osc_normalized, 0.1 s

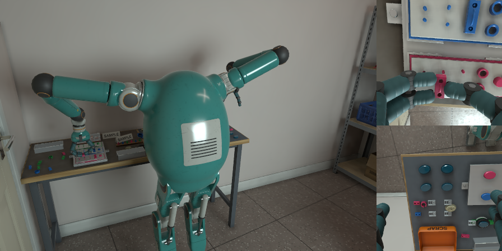R 251 -422 220, 0 -1 -100, 0 100 -1, 126, tips 0 -75 146, 12 74 147, -12 74 147. L 269 459 39, 1 0 -100, 0 -100 0, 9, tips 0 14 129, 12 -11 130, -12 -12 130. Base. Camera -1087 456 722, 85 -38 -38, -40 -92 1

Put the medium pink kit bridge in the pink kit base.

[0.000, 0.000, 0.000, 0.000, 0.000, 0.000, -1.00, 0.000, 0.000, 0.000, 0.000, 0.000, 0.000, 0.000, 0.000, 0.000, -0.002, -0.008, -0.020, 0.000, 0.000, 0.000, 1.00, 0.000, 0.000, 0.000, 0.000, 0.000, 0.000, 0.000, 0.000, 0.000, 0.000, 0.000, 0.000]
